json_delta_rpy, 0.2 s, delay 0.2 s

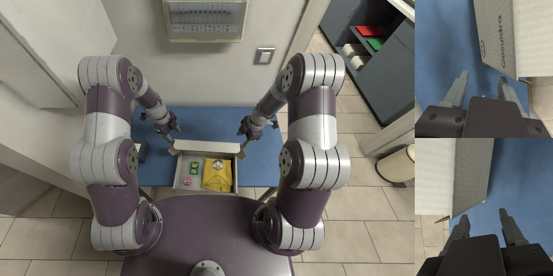R 431 -160 228, 2 21 -98, 97 24 7, 57. L 455 154 229, -1 -21 -98, -92 38 -7, 56. Base. Head 0 58. Camera 12 0 915, 53 0 -85, 0 -100 0

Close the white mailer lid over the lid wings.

{"right": {"position": {"x": 1.1, "y": -2.1, "z": 2.9}, "rotation": {"roll": 0.0, "pitch": -0.8, "yaw": 4.4}, "grip": 0.69}, "left": {"position": {"x": 2.7, "y": 1.8, "z": 2.9}, "rotation": {"roll": 0.0, "pitch": -0.8, "yaw": -4.4}, "grip": 0.69}}
